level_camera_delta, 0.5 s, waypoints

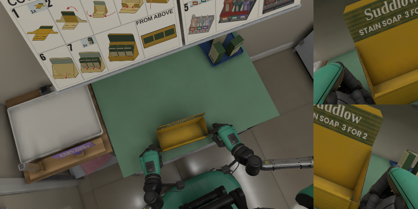R 222 1100 176, -42 87 26, -25 -39 89, 0, tips 21 44 81, 17 47 124, 6 43 74, -10 40 66, -23 39 59. L 7 1101 103, 20 87 44, 34 36 -87, 0, tips 21 -44 80, 18 -47 124, 6 -44 74, -10 -40 66, -23 -39 60. Base. Camera 1134, 0 97 26, 100 0 0

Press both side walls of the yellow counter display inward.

R488500496t500500500i500501500m500500500r500500501l500500500 L511499504t500500500i499499500m500500500r500500500l500501500 B500500500
